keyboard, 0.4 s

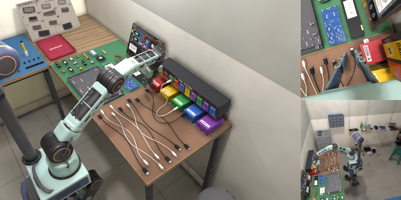R -31 1012 1207, -21 94 27, 81 1 59, 27. Base. Camera 1082, -1 69 72, 100 1 0

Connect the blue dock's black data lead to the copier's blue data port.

> a4 f9 w5 q2
